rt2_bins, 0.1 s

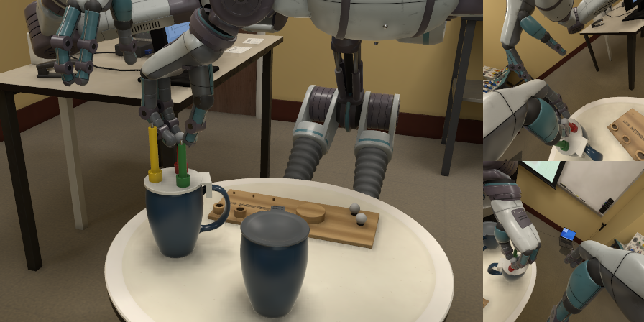R 646 -253 280, 0 0 -100, 100 0 0, 119, tips 21 -13 152, 30 130 154, 6 130 155. L 679 -103 193, 0 1 -100, 5 100 1, 8, tips 22 -43 152, 34 -73 154, 9 -68 154. Camera 1346 269 474, -85 -35 -40, -38 93 1

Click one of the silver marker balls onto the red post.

0 128 128 128 128 128 128 0 128 128 128 128 128 128 128 128 128 128 128 127 128 128 128 255 128 128 128 128 128 128 128 128 128
